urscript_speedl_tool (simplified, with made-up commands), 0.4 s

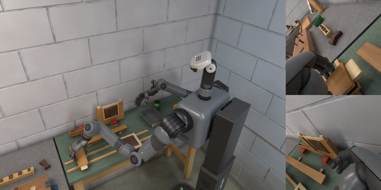R -18 995 1294, -37 51 -78, -74 35 58, 62, tips 17 7 124, 27 86 124, 6 86 125, -16 86 121. L -402 1120 922, 6 99 -9, 90 -1 44, 54, tips 16 -12 123, 27 -81 125, 6 -83 125, -16 -79 120. Base. Camera 1180, 0 58 82, 100 0 0

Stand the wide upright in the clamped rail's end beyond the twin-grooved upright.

right: speedl(in_tool([0.000, 0.000, 0.000, 0.00, 0.00, 0.00]), a=5)
right: rq_move(90)
right: set_thumb([0.000, 0.000, 0.000])
right: set_index([0.000, 0.000, 0.000])
right: set_middle([0.000, 0.000, 0.000])
right: set_ring([0.000, 0.000, 0.000])
left: speedl(in_tool([-0.005, 0.000, -0.014, 0.00, 0.00, 0.00]), a=5)
left: rq_move(154)
left: set_thumb([0.002, -0.015, -0.010])
left: set_index([0.000, 0.016, -0.007])
left: set_middle([0.000, 0.011, -0.005])
left: set_ring([0.002, 0.016, 0.000])
set_base([0.000, 0.000, 0.000])
